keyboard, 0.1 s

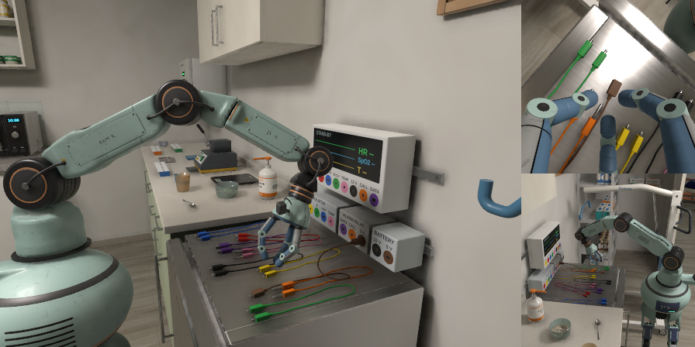R 32 385 706, -40 86 -30, -53 5 84, 26, tips 0 -21 147, 18 11 147, -18 10 146. Base. Camera 483, 0 24 97, 100 0 0

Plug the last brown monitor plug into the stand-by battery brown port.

> a7 f5 s5 i2 q5 j5 x1
